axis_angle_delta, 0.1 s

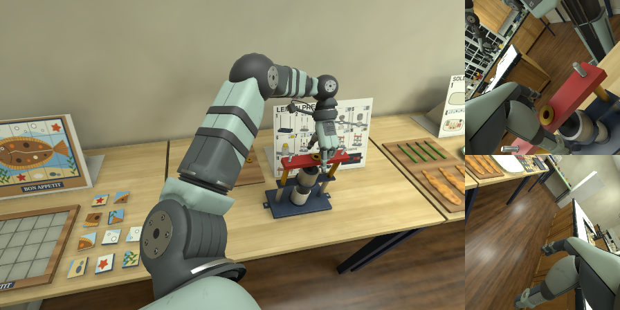R 444 -220 1182, 0 0 -100, 91 -42 0, 81, tips 13 -8 103, 20 86 105, 5 88 106, -9 34 55. L 492 344 1102, -1 -1 -100, 27 96 -2, 60, tips 12 10 103, 12 -88 104, 5 -36 62, -8 -34 56. Base. Head 65 46. Camera 88 74 1552, 29 63 -72, 91 -42 0

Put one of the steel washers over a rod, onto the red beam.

right position: 0.0 0.0 0.0; thumb: 0.0 0.0 0.0; index: 0.0 0.2 0.0; middle: 0.0 0.0 0.0; ring: 0.0 0.0 0.0
left position: 0.0 0.0 0.4; gripper: 5.9; thumb: 0.0 0.0 0.0; index: 0.0 -0.1 0.0; middle: 0.0 0.0 0.0; ring: 0.0 0.0 0.0
base: 0.0 0.0 0.0
